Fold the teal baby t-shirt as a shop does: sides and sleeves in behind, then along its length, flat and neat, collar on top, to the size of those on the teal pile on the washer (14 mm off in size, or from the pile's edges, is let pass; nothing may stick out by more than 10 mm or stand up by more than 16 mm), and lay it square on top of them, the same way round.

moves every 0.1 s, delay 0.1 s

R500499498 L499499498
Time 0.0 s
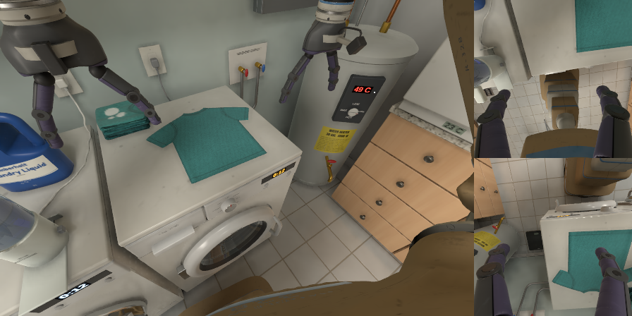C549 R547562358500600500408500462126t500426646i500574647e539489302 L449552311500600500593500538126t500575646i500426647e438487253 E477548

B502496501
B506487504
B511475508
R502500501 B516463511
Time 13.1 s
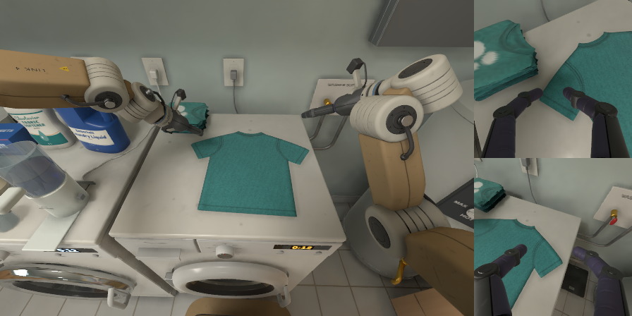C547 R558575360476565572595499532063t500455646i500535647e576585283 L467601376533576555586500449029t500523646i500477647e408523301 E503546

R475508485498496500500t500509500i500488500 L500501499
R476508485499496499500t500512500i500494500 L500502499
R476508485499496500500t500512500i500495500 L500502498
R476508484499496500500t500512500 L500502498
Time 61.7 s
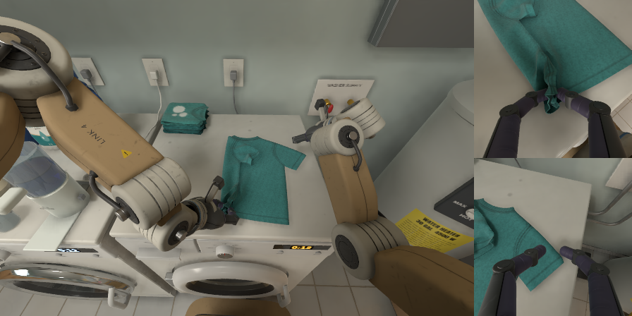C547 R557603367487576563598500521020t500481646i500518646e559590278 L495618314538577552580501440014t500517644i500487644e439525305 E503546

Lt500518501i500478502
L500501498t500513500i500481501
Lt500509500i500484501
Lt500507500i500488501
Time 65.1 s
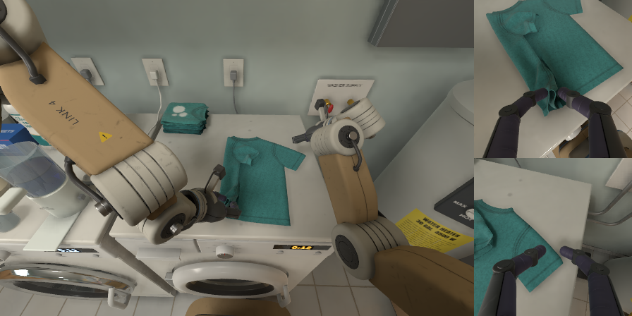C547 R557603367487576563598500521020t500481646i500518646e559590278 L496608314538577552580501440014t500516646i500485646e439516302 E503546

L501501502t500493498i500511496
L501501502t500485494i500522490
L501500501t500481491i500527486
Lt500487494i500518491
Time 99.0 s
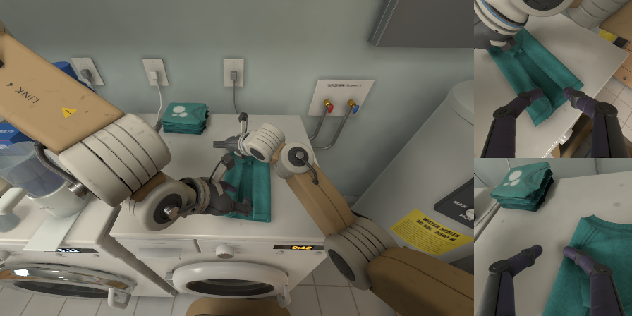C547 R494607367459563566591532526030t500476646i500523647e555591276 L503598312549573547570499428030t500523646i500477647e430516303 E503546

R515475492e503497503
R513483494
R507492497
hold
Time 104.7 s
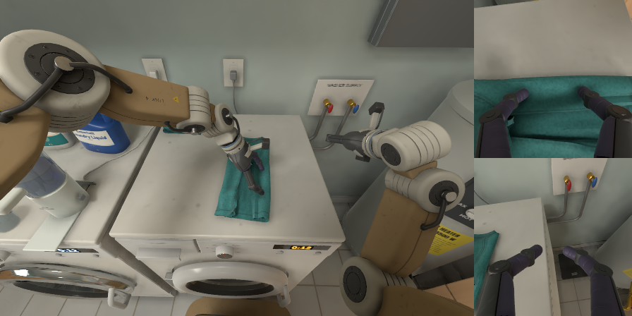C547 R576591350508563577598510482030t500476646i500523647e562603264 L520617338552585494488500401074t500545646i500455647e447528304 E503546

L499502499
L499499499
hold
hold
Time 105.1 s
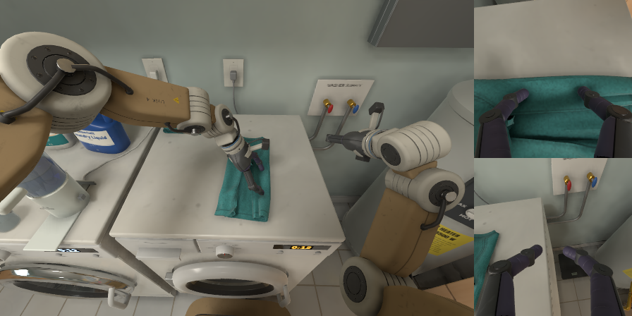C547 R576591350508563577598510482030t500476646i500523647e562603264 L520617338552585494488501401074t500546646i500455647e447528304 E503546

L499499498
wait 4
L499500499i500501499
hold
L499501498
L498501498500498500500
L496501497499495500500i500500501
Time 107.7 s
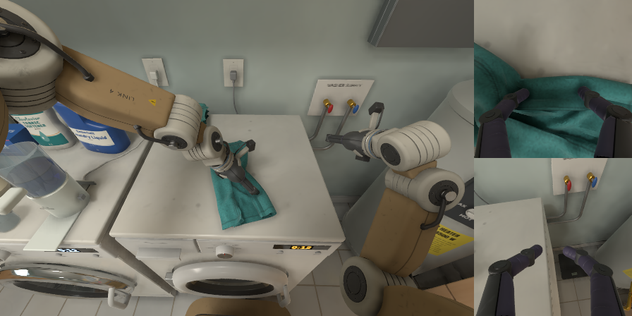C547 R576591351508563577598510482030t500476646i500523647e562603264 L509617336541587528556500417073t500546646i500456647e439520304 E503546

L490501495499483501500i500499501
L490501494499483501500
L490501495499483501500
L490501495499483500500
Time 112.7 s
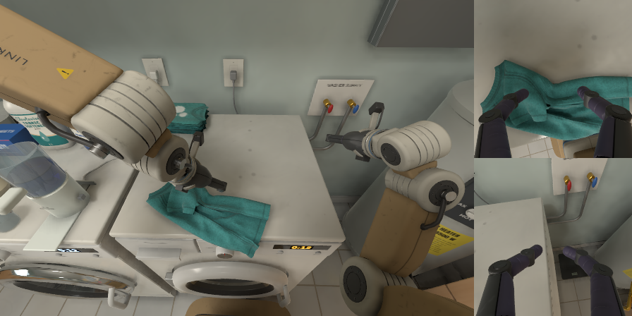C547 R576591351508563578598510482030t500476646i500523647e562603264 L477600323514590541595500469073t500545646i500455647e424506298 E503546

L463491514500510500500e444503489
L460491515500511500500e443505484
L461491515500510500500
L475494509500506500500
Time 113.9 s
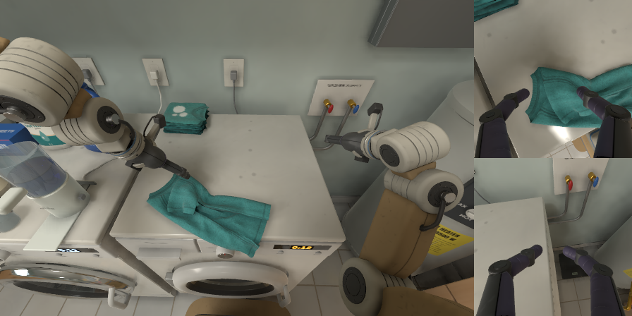C547 R575591349507563577598510483030t500476646i500523647e562603263 L459597331520590538590499456069t500543646i500457647e398508291 E503546

R470505483497495499500e500507488 L498499501495485499500t500496500i500504500
R472505483497495499500e503507489 L499499501495485499500t500493499i500511499
R473505483497495499500 L499499501495485499500t500498500i500502500
R473506483497495499500 L499500500495485499500
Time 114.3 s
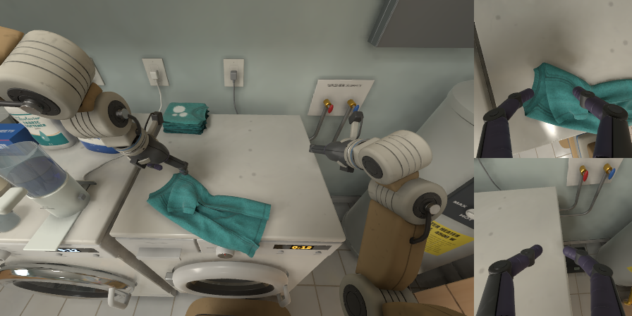C547 R562594343504566575599507489030t500476646i500523647e562606259 L458597332514593534597494476055t500537646i500465646e402507293 E503546

R473506484497495499500e500503493 L498500500495485499500
R473506484497495499500e504503494 L498500500495485499500
R475506485497495499500 L500500500495485499500
R475506485497495499500 L500501500495485499500
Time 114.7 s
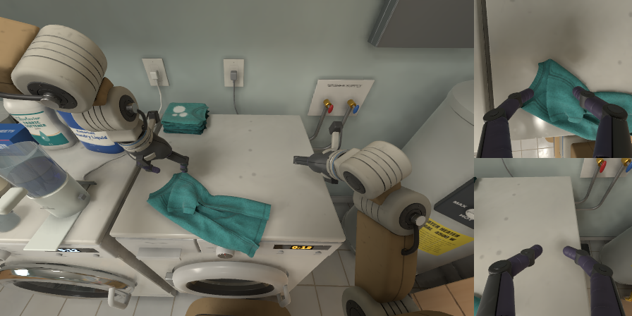C547 R549597336500569572600504496030t500476646i500523647e562608255 L457598332508595529600492501058t500538646i500463647e406507294 E503546

R476505485497495499500 L500501500495486499500
R477505485497495500500 L499502500495486499500
R477506485497495500500e499501496 L499502500495485499500
R479506486497495499500e503501498 L500502500495485499500
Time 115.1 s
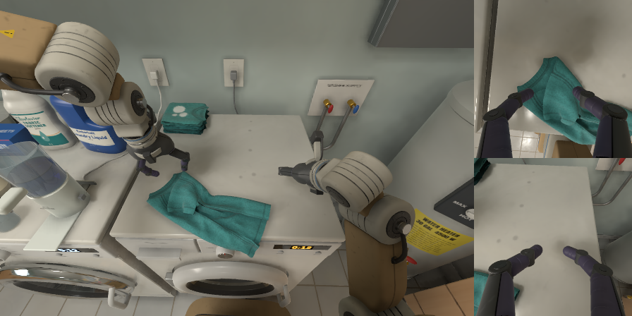C547 R540600331496572570600503502030t500476646i500523647e560608253 L457599332504597524598491520058t500538646i500463647e409508296 E503546

R480507486497495499500 L500502500495485500500
R480507485497496499500 L500502500495485500500
R480506486498496499500 L500502500495485499500
R481506487498496499500 L500503499495486499500
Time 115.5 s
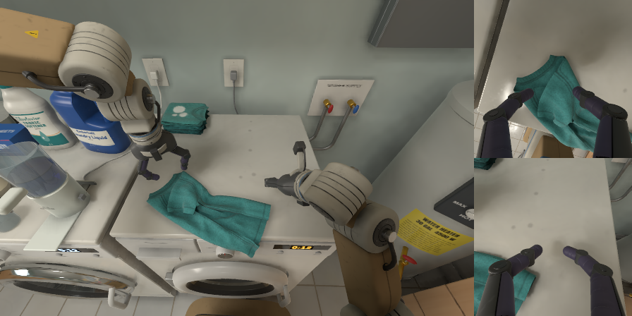C547 R532603325494575566600502508030t500476646i500523647e561609252 L457600333501599517591493541058t500538646i500463647e412509298 E503546

R481507486498496500500 L501504499495485499500
R481507486497496500500 L501506499496486499500
R482506487497496499500 L501508499496486499500
R482507487498496499500e501500501 L500511500495486499500
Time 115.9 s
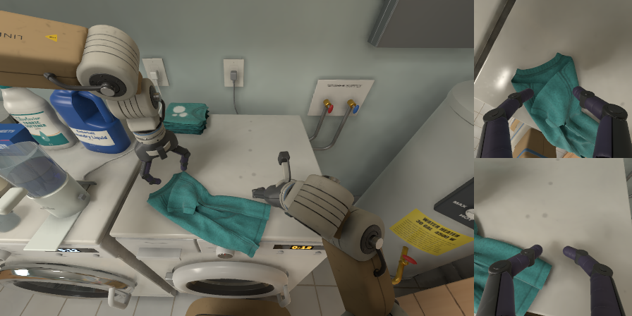C547 R522607319491577563599501514030t500476646i500523647e559609250 L457603332499600509578495562058t500538646i500463647e414513300 E503546

R484507487498496499500e504501501 L500512500495486499500
R485507487497496500500e501501499 L501513499495486499500
R486507487497496500500e497501497 L501512499496486499500
R488505490498497500500e496500497 L500510499497488499500
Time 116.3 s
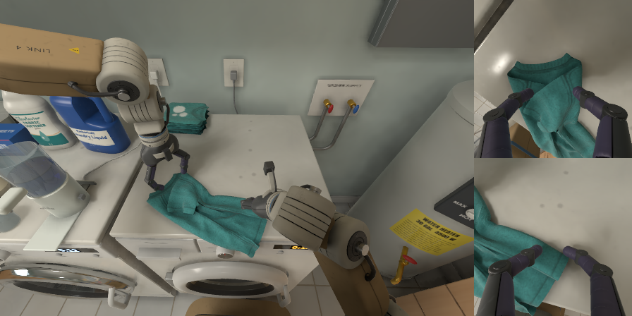C547 R516610315488579560598500519030t500476646i500523647e560609250 L457608333500600502566499575058t500538646i500463647e416517302 E503546

R495502495 L500504499
R499500498500499500500
L501499499500500500500
hold
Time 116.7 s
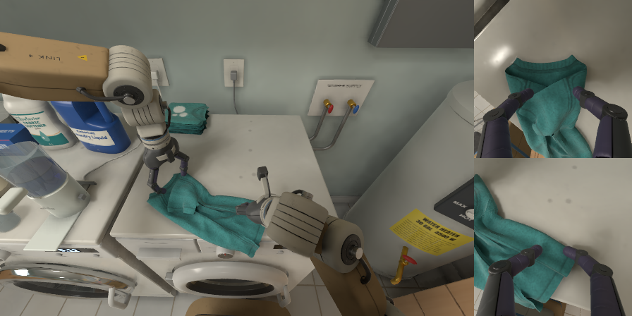C547 R514611313488580559598500521030t500476646i500523647e559609249 L456611333500600500560500580058t500538646i500463647e416519303 E503546

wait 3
L501498499
R501499499
L501498499
hold
hold
R501500498 L501500499
R501502497 L501502498
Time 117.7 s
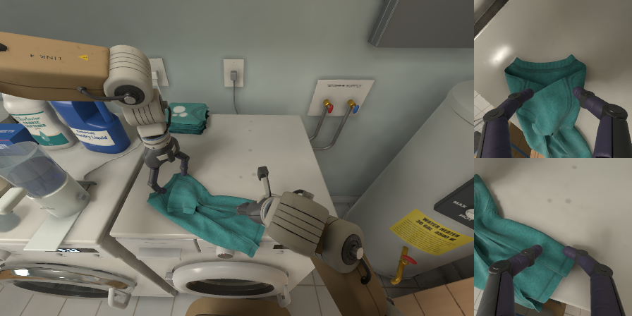C547 R514611313487580559598500521030t500476646i500523647e560610249 L457611333500600500560500580058t500538646i500463647e417519303 E503546

R501504497 L500504498
R500505497 L500504498
R500505497 L500504498
R500504498 L501505498
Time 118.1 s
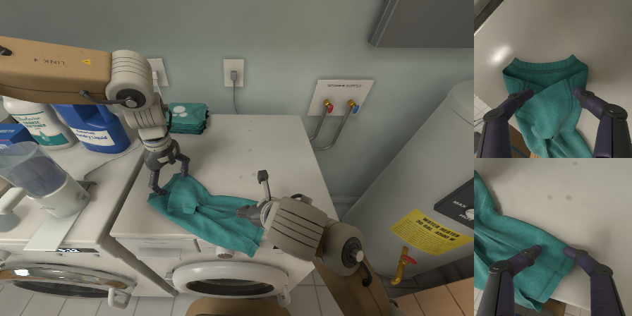C547 R514613312487580559598500521030t500476646i500523647e561610249 L457613333500600500560500580058t500538646i500463647e417520303 E503546

R501504499 L500505499
R501504499 L500504499
R500504499 L500504499
R500504499 L501503499
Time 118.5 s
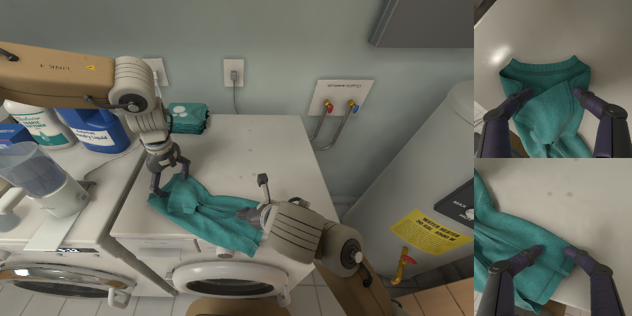C547 R514616312487580559598500521030t500476646i500523647e563610248 L457615332500600500560500580058t500538646i500463647e417522304 E503546

R501503499 L501502499
R501502499 L501502499
R500501499 L500502499
R500502499 L500501499
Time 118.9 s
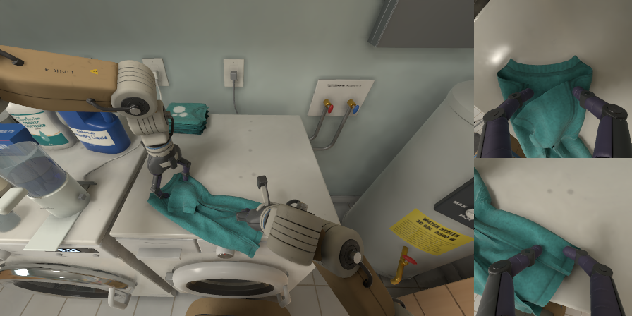C547 R514617312487579559598500521030t500476646i500523647e565610248 L457617333500600500560500580059t500538646i500463647e417523304 E503546

L500501499
R500498499 L500499499
Ri500501500 Lt500500499
hold
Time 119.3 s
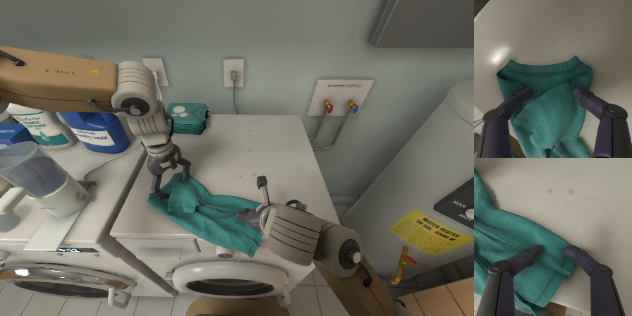C547 R514617312487580559598500521030t500476646i500523646e565610249 L457617333500600500560500580059t500538646i500463646e417523304 E503546

hold
R501499499t500501500
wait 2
R500500500 Lt500500501
Ri500500501 L501500499
Rt500499500
hold
R500500500 L500501499
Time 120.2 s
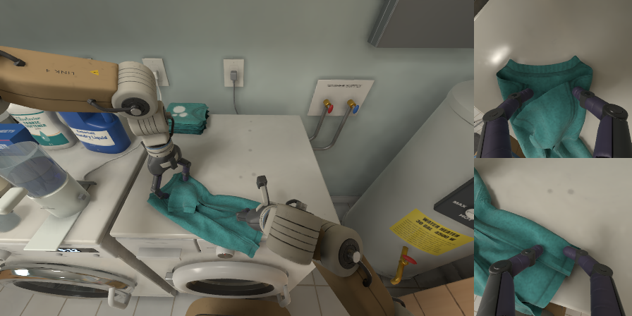C547 R514617313487580559598500521029t500477646i500523647e565610249 L457617333500600500560500580058t500538646i500463646e417523304 E503546

R500501500i500501500 L500501498
R500501501500499500500 L499500497500498500500
R500500502500498500500 L498500495500496500500i500499501
R500500503500498500500 L498501494500495500500
R500500503500497500500 L497501493500494501500
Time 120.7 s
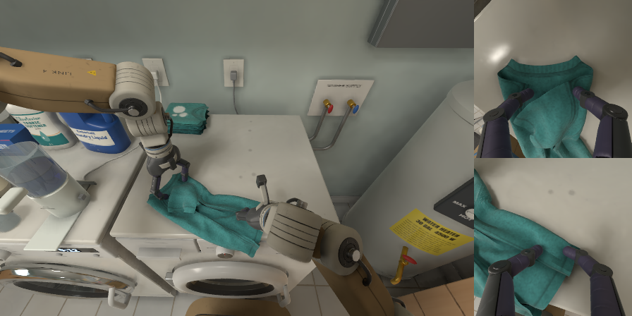C547 R514617313486580559597500523029t500477646i500523647e565610249 L456617332500600500557500582058t500538646i500463646e416524304 E503546

R499499503500496500500 L497501492500494501500
R499499503500496500500 L496501491500493500500
R499499504500496500500 L495501490500492500500i500497501
R499499504500495500500 L495501490500492500500
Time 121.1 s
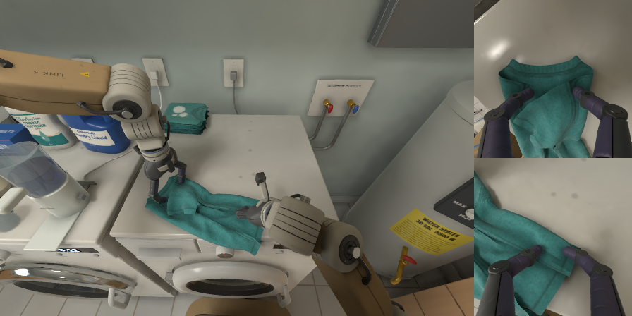C547 R513617315483580558596500528030t500477646i500523647e563611247 L454617329500600500548500588058t500539646i500464647e413524303 E503546

R499499504500495500500 L495501490500492500500i500496501
R500498504500496500500 L495501490500492500500
R499498505500495500500 L495501489500491500500t500499499
R499498505501495500500i500501500 L495501489500491500500i500495500
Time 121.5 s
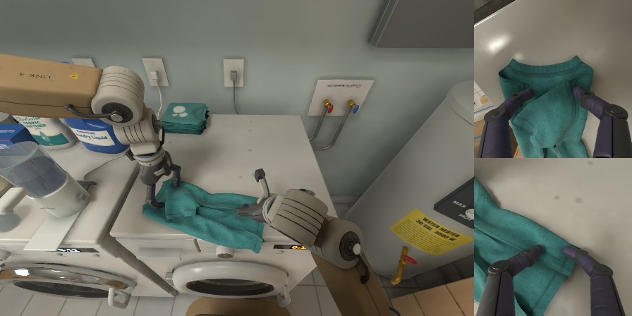C547 R513617317479580556594500534030t500476646i500523647e560611246 L453617326500600501538500592058t500539646i500464647e410524303 E503546

R499499504501495500500 L495501489499491500500
R500498504500495500500 L495500489500491500500
R499499505500495500500 L495500489500491500500i500496501
R498500506500495500500 L495501489500491500500
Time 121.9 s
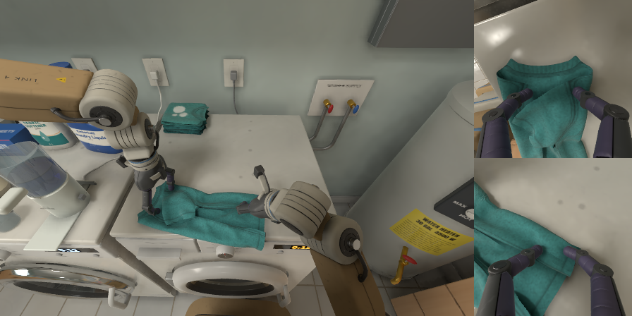C547 R513617319476580555591500541030t500476646i500523647e556611244 L451617322500600500527500596060t500538645i500461646e407524302 E503546

R501499499500500500500 L501499499500500500500i500498501
Lt500500501
hold
Ri500499500 Li500499500
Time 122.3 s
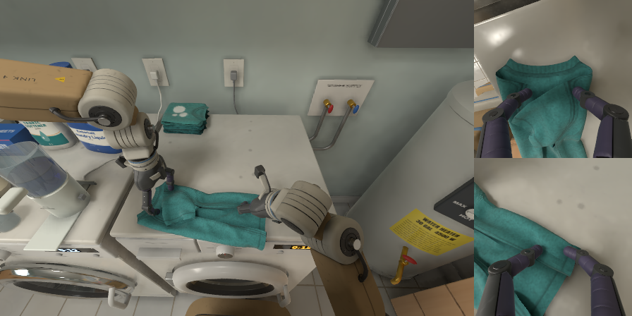C547 R513617319476580555591500540031t500476646i500524647e556611244 L451617322500600500527500596060t500538646i500460647e407524302 E503546

Li500500501
Re503500503 Li500501500
Re512500507
Re521500511
Re523499513 Li500501500
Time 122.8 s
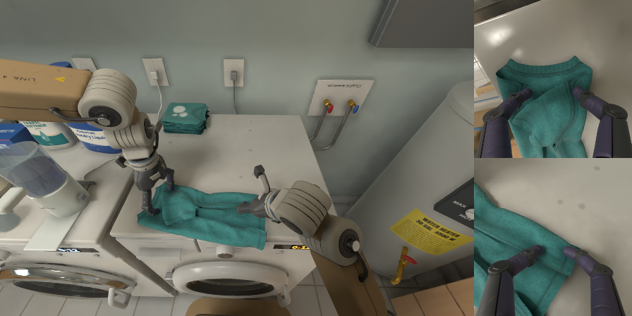C547 R513617319476580555591500540030t500476646i500523646e561611246 L451617322500600500527500596060t500538646i500461647e407524302 E503546

R500499499e522498514
Re520496516
Re518494517
Re516493518 Li500502500
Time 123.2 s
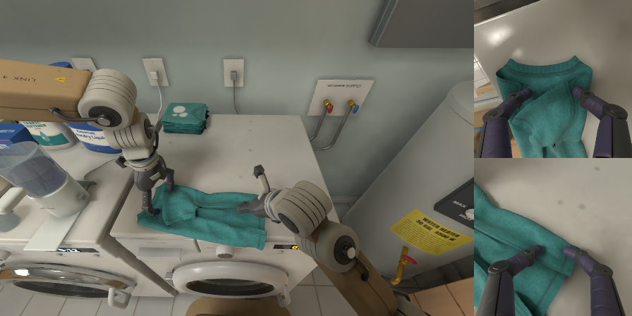C547 R513617319476580555591500541030t500476646i500523646e570609252 L451617322500600500527500596060t500538646i500461647e407524302 E503546

Re514491519
Re512490520
Re510488521
Re506491516 Lt500500499
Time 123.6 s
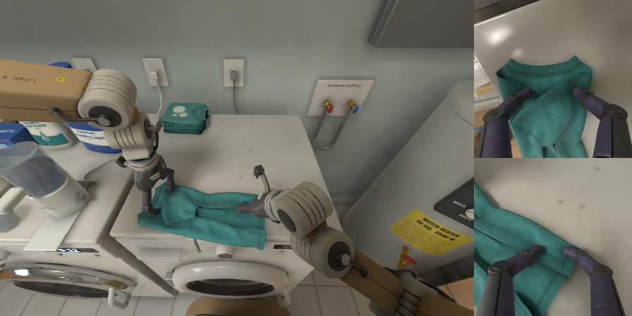C547 R513617319476580555591500541030t500476646i500523646e575606259 L451617322500600500527500596059t500538646i500462647e407524302 E503546

hold
Lt500501500i500502500
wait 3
R501500499 Li500502499
R502500500 L501500498500499500500
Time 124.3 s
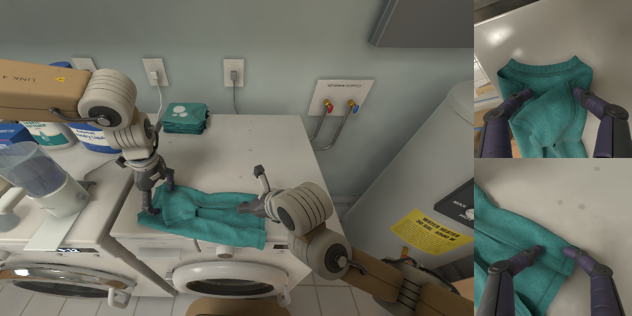C547 R513617319476580555591500541030t500476646i500523646e577604263 L451617322500600500527500596059t500538646i500463647e407524302 E503546

R502500500500499500500 L502500496500498500500i500501500
R503500501500498500500i500501500 L502500495500497500500
R504499501 L502499495500496500500t500499500i500499501
R504499502500499500500 L503499494500495500500
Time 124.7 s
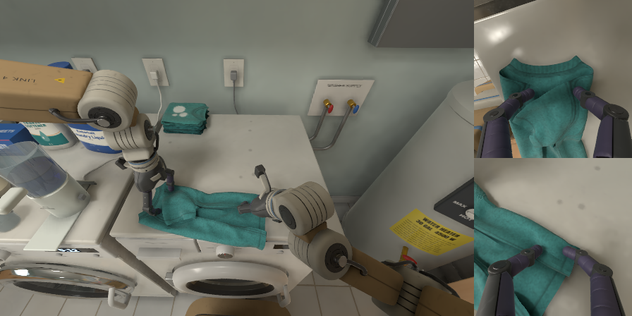C547 R514617320475580554591500542029t500476646i500522646e576605261 L451617321500600500524500597057t500539646i500465646e407525302 E503546

R505499502500498500500t500501500 L503500494500495500500i500498501
R505499502 L503500493500495500500i500498500
R505500502500498500500 L503500493500495500500
R505499503500498500500i500501501 L503500493500494500500
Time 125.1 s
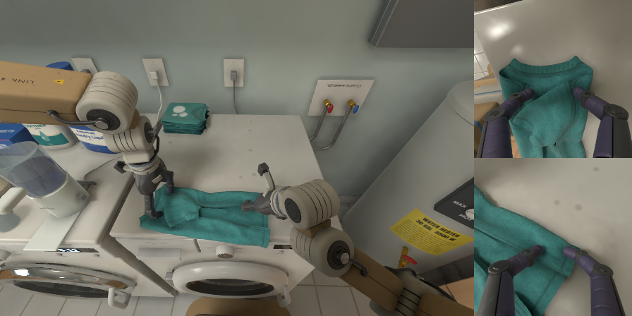C547 R515617320474580553590500544029t500477646i500522646e575606259 L452617320500600500518500598057t500538646i500464646e407525302 E503546

R504499503500498499500 L503500493500494500500t500499500i500498500
R505499503500498499500i500502501 L503500493500495500500i500497501
R505499503500498500500 L503500493500494500500
R505500502500498500500 L504499492500494500500
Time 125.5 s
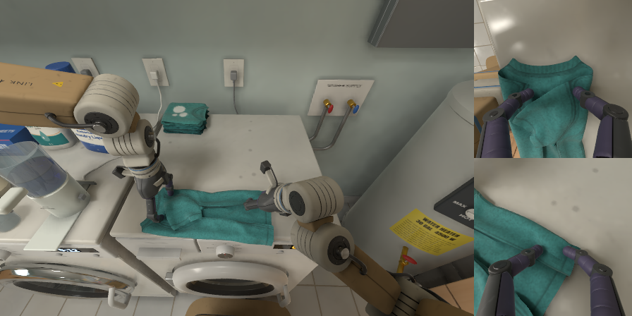C547 R517617322473581552588500547029t500477646i500523647e573607257 L453617317500600500510500599058t500538646i500463646e407525302 E503546

R505500502500498500500 L504500492500494500500
R505500503500498500500 L503500493500495500500
R505500503500498500500 L503500493500495500500e503495500
R505500502 L503500493500495500500e505493500
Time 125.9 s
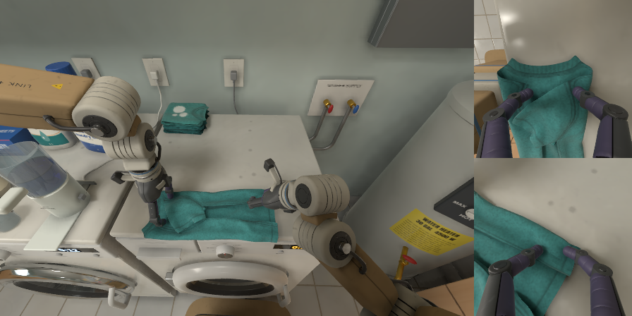C547 R519617324470581551587500550029t500477646i500523647e569609254 L454617315500600500501500600059t500538646i500462647e408525302 E503546

R505499502500499499500 L503500494500495500500e505494500
R505499503499498499500 L503500494500495500500
R504500502 L503500494500496500500
R503500501500499500500t500500501 L502500495500496500500
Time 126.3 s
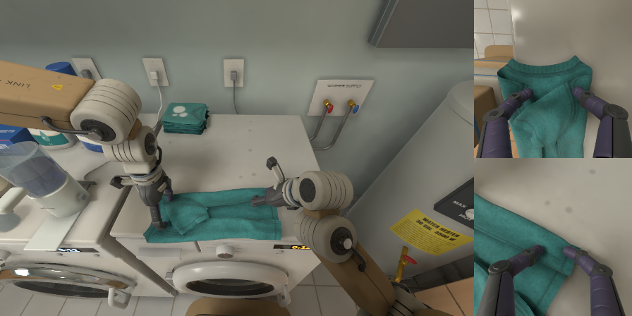C547 R521617325469581549585500552029t500477646i500523647e567609253 L455617313500600500494500600059t500538646i500462647e409523302 E503546

R503500501500499500500 L502500495500497500500
hold
Rt500501499
hold
